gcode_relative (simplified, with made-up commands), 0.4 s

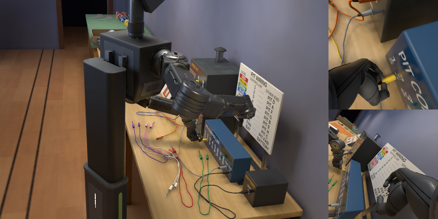R 299 -400 346, 31 14 -94, 85 40 34, 13, tips 14 21 91, 14 58 92, 6 37 62, -8 34 56, -18 33 50. L 470 -69 38, 11 -79 -60, -35 -59 72, 1, tips 13 -30 90, 16 -50 91, 5 -37 53, -8 -36 47, -18 -35 42. Base. Camera -869 -1113 994, 64 64 -42, 73 -69 5

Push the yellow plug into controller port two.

T1 G91 G1 X-0.3 Y-0.4 Z-0.1 A0.0 B0.0 C0.0 S13.2
T2 G91 G1 X3.4 Y-0.5 Z-1.0 A13.8 B-8.1 C-1.0 S0.0
T2 M100 (thumb) 0.3 -4.1 -3.2
T2 M100 (index) 0.6 3.1 -2.9
